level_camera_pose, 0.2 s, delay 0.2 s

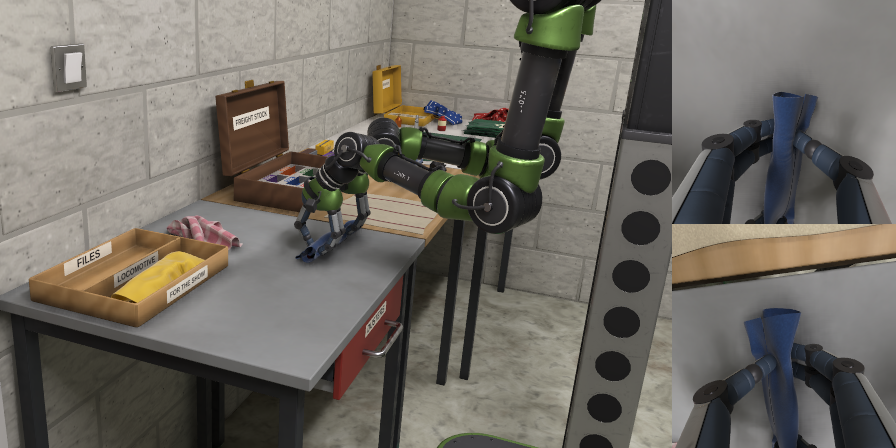R 52 552 1580, -3 100 1, 92 3 -38, 11, tips 0 -17 144, 12 12 145, -12 11 146. L -10 551 1444, -3 100 1, -92 -3 38, 13, tips 0 16 144, 12 -13 146, -12 -15 146. Base. Camera 1381, 2 33 94, 100 -5 0
R513638645497600501592503462011t500500500i500500500m500500500 L497638611497600501408497538013t500500500i500500500m500500500 B500500500

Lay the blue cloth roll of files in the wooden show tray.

R513633645497600501592503461001t500506498i500496498m500495498 L498633611497600501408497538000t500494498i500505498m500505498
